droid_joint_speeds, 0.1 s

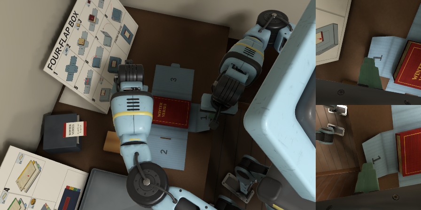R joints 102 26 -81 123 77 -99 -22, 373 -62 58, 2 1 -100, 89 45 2, 0. L joints 114 10 -90 60 81 -85 -13, 639 70 58, 9 4 -99, -89 -44 -10, 0. Torso joints 380. Base. Camera 361 326 943, 20 -32 -93, -82 -58 3

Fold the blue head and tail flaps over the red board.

[-0.21, 0.07, -0.19, 0.07, -0.31, 0.13, 0.01, 1.00, -0.19, -0.06, -0.02, -0.25, -0.12, 0.20, -0.15, 1.00, 0.000, 0.000, 0.000, 0.00]
